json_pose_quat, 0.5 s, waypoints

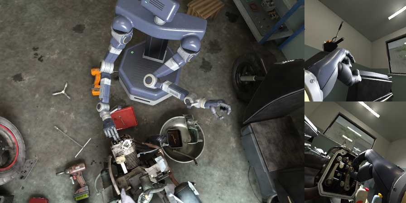R 654 -80 345, 69 58 -43, 39 20 90, 16, tips 15 31 124, 24 63 126, 7 62 125, -10 40 66, -21 39 59. L 453 483 677, 66 75 4, 41 -31 -86, 12, tips 18 -28 106, 17 -66 108, 6 -43 74, -10 -40 66, -22 -39 60. Base. Camera 881 62 1641, -38 1 -92, -24 97 11
{"right": {"position": [0.654, -0.080, 0.345], "rotation": [0.203, 0.396, 0.747, 0.494], "gripper": 0.016, "thumb": [0.015, 0.031, 0.124], "index": [0.024, 0.063, 0.126], "middle": [0.007, 0.062, 0.125], "ring": [-0.010, 0.040, 0.066], "little": [-0.021, 0.039, 0.059]}, "left": {"position": [0.453, 0.483, 0.677], "rotation": [0.582, -0.691, 0.063, -0.424], "gripper": 0.012, "thumb": [0.018, -0.028, 0.106], "index": [0.017, -0.066, 0.108], "middle": [0.006, -0.043, 0.074], "ring": [-0.010, -0.040, 0.066], "little": [-0.022, -0.039, 0.060]}, "base": [0.000, 0.000, 0.000]}

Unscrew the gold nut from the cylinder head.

{"right": {"position": [0.656, -0.076, 0.341], "rotation": [0.077, 0.569, 0.625, 0.529], "gripper": 0.017, "thumb": [0.015, 0.031, 0.125], "middle": [0.006, 0.063, 0.126], "ring": [-0.010, 0.040, 0.065], "little": [-0.021, 0.039, 0.060]}, "left": {"position": [0.453, 0.484, 0.677], "gripper": 0.013, "thumb": [0.018, -0.027, 0.106], "index": [0.017, -0.067, 0.108], "middle": [0.006, -0.044, 0.073]}}
